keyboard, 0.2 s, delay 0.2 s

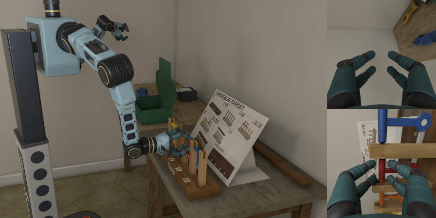R 93 514 1075, 95 5 31, -4 100 -3, 22, tips 19 -19 131, 19 20 131, -19 19 131, -19 -19 131. L -245 185 1943, 38 35 86, -12 94 -33, 23, tips 18 20 131, 19 -20 131, -19 -20 131, -19 20 131. Base. Camera 669, 0 33 94, 100 0 0

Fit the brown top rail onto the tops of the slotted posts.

R> a19 r1 s7 z9 thumb 0 -7 0 index 0 6 0 middle 0 7 0 ring 0 -6 0
